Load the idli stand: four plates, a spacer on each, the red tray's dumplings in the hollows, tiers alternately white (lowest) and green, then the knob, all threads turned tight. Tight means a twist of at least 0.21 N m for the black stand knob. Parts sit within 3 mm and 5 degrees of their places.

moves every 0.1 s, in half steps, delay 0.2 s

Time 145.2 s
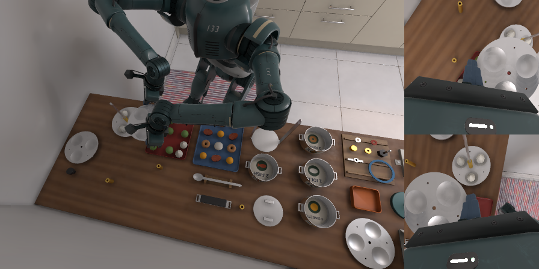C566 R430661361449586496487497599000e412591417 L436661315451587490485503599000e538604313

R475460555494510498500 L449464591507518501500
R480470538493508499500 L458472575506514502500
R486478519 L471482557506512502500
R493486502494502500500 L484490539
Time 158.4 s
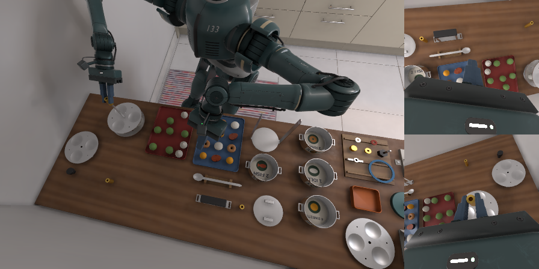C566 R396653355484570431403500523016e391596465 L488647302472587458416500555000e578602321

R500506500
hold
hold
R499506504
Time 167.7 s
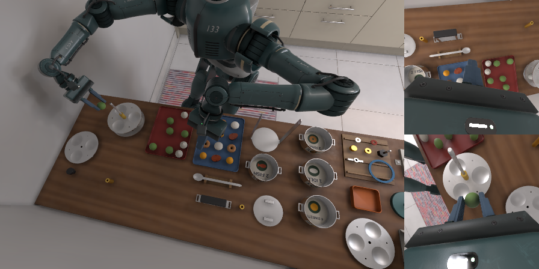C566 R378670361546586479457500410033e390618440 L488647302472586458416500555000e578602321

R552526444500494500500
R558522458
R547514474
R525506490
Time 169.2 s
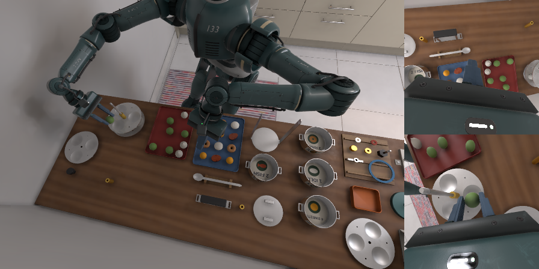C566 R388676347547586481462500407033e397622424 L488647302472587458416500555000e578602321

R518538495
R515540495
R511538496
R504528498500500500506
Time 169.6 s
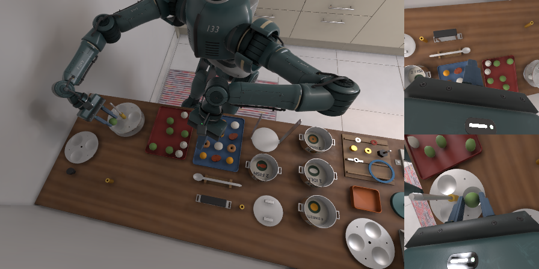C566 R390680346547586481462500407033e396624425 L488647302472587458416500555000e578602321

R501516498
hold
hold
R499496502
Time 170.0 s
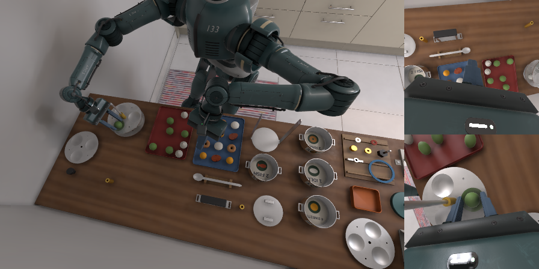C566 R392686346547586481463500407039e397628424 L488647302472587458416500555000e578602321

R499480502
R497460500
R489440498
R487430491500502500503
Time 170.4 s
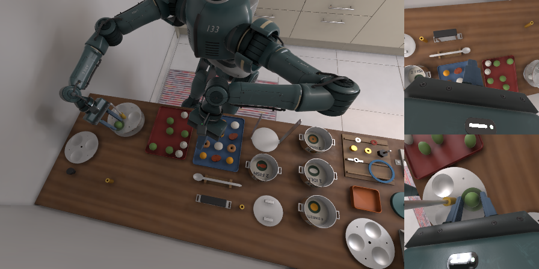C566 R392685346547586481462500407039e397627425 L488647302472587458416500555000e578602321

R512440462500506500500
R547458437500510500500
R572474430500512500500
R582480439500514500500e519478482
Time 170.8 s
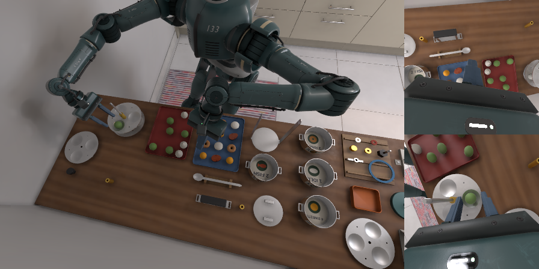C566 R391672343546587480460500408042e399621421 L488647302472586458416500555000e578602321

R593486454500516500500e506468500
R599492469500518500500e495468512
R603500486498518499500
R600510498498516499500
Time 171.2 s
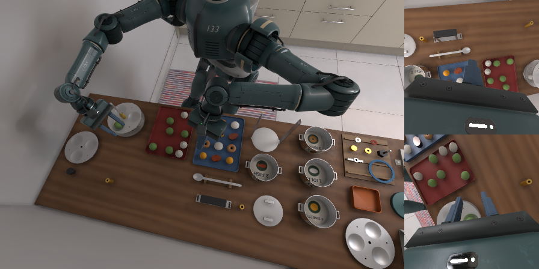C566 R407668330543587476452500413042e403617416 L488647302472587458416500555000e578602321

R596524512500516500500
R588538524501514498500
R580552536500514497500
R571562541500512500500
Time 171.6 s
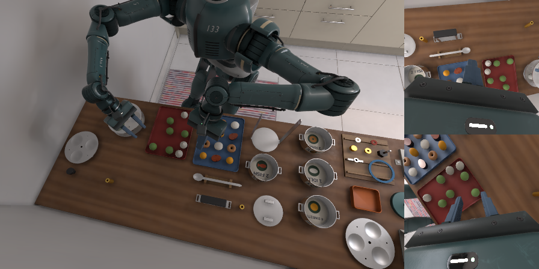C566 R429670329540587470441499419042e401612420 L488647302472587458416500555000e578602321

R561566546500510500500
R552562543501506498500
R538548536501504498500
R524532524500504500500
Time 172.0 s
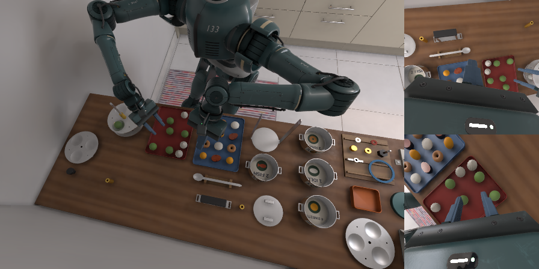C566 R444682337537587467434499425042e399610423 L488647302472587458416500555000e578602321

R512514511
R505504504
hold
hold
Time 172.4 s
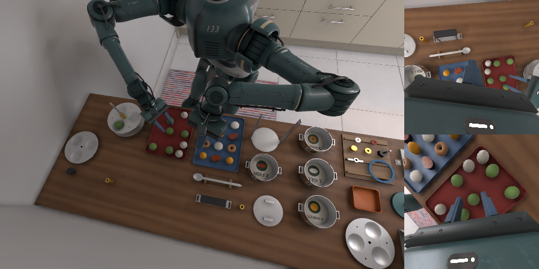C566 R450690343536587466432500427042e400610423 L488647302472587458416500555000e578602321

R500514500
R500528497e504512490
R500542497e505522486
R498548499e503528487
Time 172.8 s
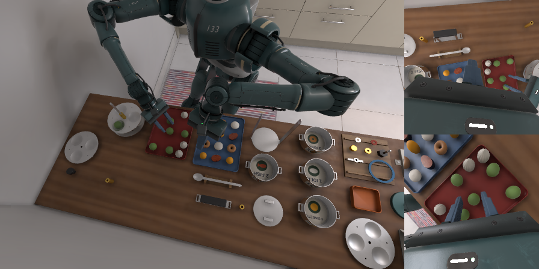C566 R450692343536587466432500427042e399610423 L488647302472586458416500555000e578602321

R500544500e504522490
R500530500
R501514498
R500506500
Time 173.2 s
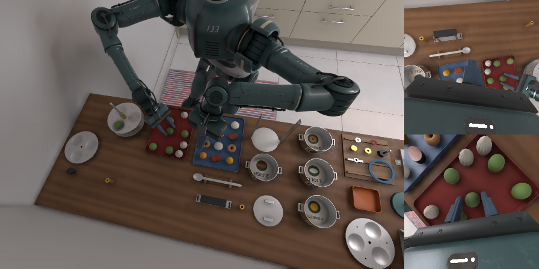C566 R450700343536587466432500427042e400615420 L488647302472587458416500555000e578602321

hold
R499500502500500500489
hold
R500500500
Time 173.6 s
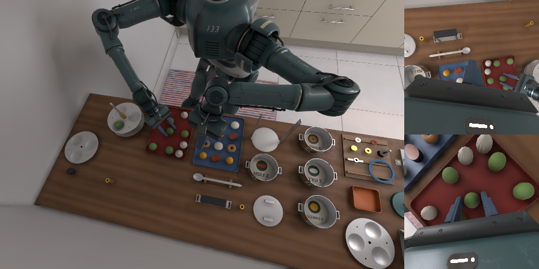C566 R450702343536587466432500427042e401616420 L488647302472587458416500555000e578602321

hold
R500496500
R500482500501500498495
R500460503
R496436510
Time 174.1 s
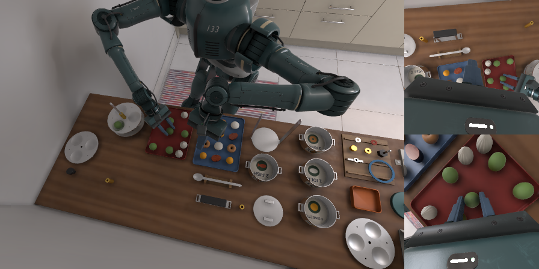C566 R450701343536587466432500427034e400616420 L488647302472587458416500555000e578602321

R492418522
R483422546
R475432568
R464442577
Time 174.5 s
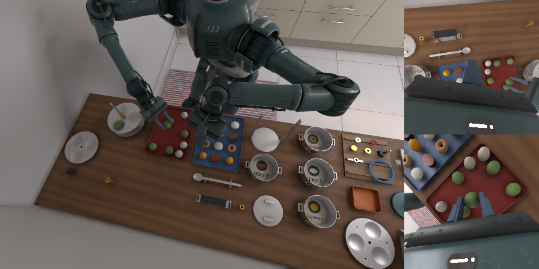C566 R448687346537587466432500427034e399609425 L488647302472587458416500555000e578602321

R454448577e471472597
R440458572500498500500e474488597
R425468567e475502598
R412482558
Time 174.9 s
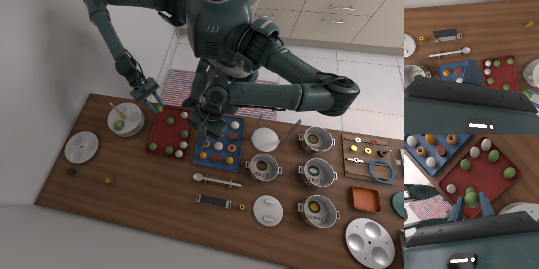C566 R440675362537587466432500427034e393601443 L488647302472587458416500555000e578602321

R404494549 L500500500
R402502533502500501500
R396506521
R396510507
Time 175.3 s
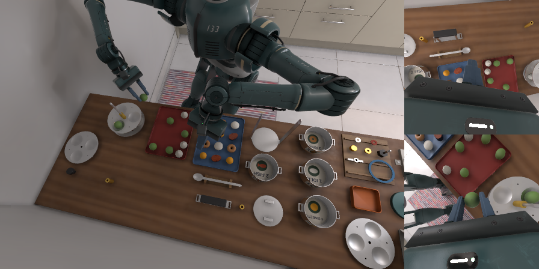C566 R422672373537586466432500427034e388604462 L488647302472587458416500555000e578602321

R396510494
R402512481e497514476
R415512473
R436510476
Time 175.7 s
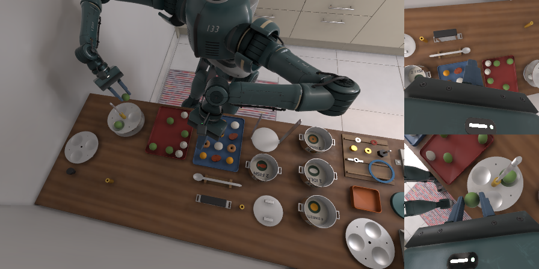C566 R400673374537586466432501426034e387610467 L488647302472586458416500555000e579602321

R456508483
R478504492
hold
hold
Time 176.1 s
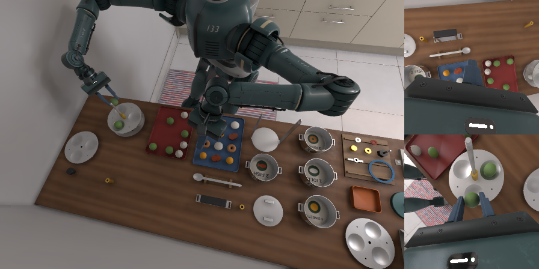C566 R388675370537587466432501426034e386612460 L488647302472586458416500555000e578602321

hold
R505512494500502500500
R512526486
R517538483500502500500
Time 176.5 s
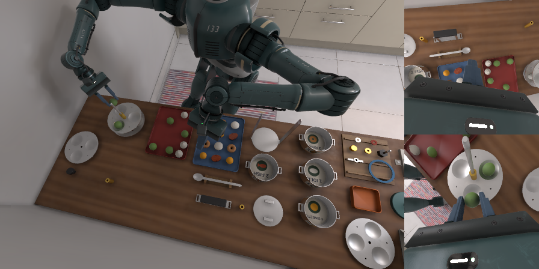C566 R388675369537587466432500427034e386612460 L488647302472587458416500555000e578602321

R516542485
R509538492
R504530498499500502510
R500516500499500502507
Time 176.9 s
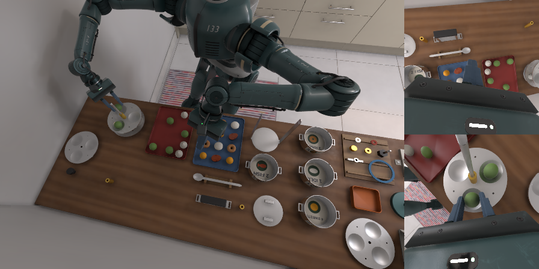C566 R391683366537587466431500427034e386615457 L488647302472587458416500555000e578602321

R500506500
hold
R500496500 L499502502500500500540
R500480500 L488512514500500500540
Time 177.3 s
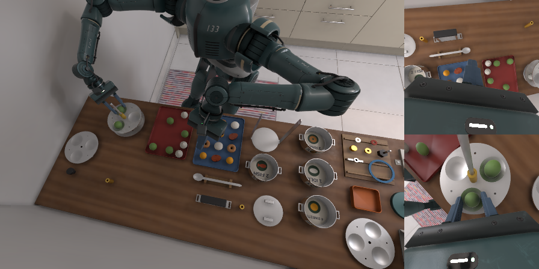C566 R391686366536587465431499427041e386617456 L488647302472587458416500555000e578602321

R497458503500502500500 L476524530500502500540
R484438518500508500500e502468525 L461538548500504500535
R474428533500516500500e503462548 L449550561500506500500e435474486
R477440538501532498500e504466562 L442556569500508500500
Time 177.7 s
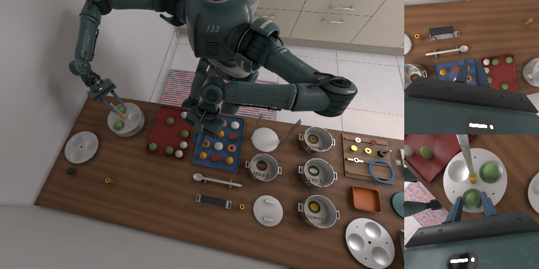C566 R390681367535587465430499428041e386615457 L485651306472586458417500556021e576601320

R487458536500546497500e506472566 L440558575500508500500
R494470534500554497500e510472567 L440560575500506500500
R495470533500554500500 L438560573500506500500
R496470531500554500500e512484559 L438560573500508500500
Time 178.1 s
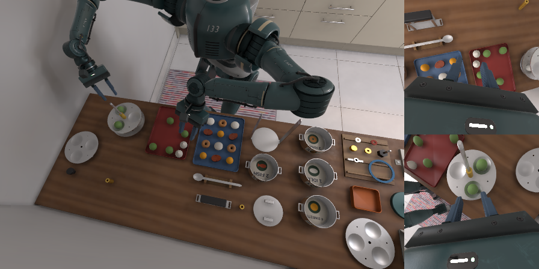C566 R386669374526587457414500449041e387608469 L473662321470587460420500560043e560596317

R497472534500556497500e509502556 L438560573502508501500
R495472536500556497500e509508550 L438558573502508501500
R494470534501556498500e511498542 L441558573500508500500
R494470534501556498500e511498536 L442556572500508500500
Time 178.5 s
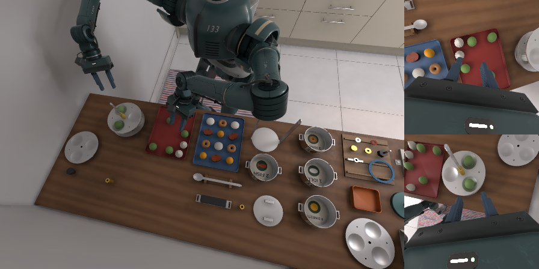C566 R385663382506586450401500487041e390605482 L460675337468587462423500564043e535597316

R495472536501556498500e508508531 L446552564
R495472539501556498500e507506525 L458540551502504501500
R495472539500556497500e510494519 L471528536500504500500
R495472539500556497500 L485512517
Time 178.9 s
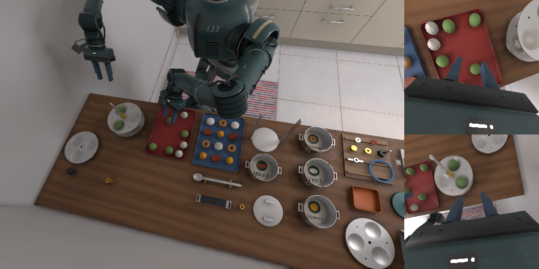C566 R384657389486587452404499527041e392606490 L448687352467587463426500567043e512603321

R495474539501554498500
R497474537501554498500
R498476536501550498500
R498480527500538500500 L500500500
